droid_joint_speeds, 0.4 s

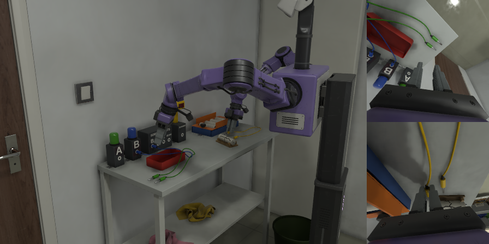R joints 125 54 27 114 -57 -41 -29, 455 -231 888, 8 32 -94, -97 25 0, 13. L joints 161 65 9 113 -67 -68 68, 503 411 1022, 31 9 -95, -29 96 0, 28. Torso joints 791. Camera -241 1514 1479, 48 -83 -28, -87 -49 -1

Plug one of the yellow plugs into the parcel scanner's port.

[0.34, -0.32, -0.10, 0.11, -0.02, 0.16, 0.89, 1.00, -0.01, -0.01, 0.01, 0.00, 0.00, 0.00, 0.00, 0.70, 0.001]
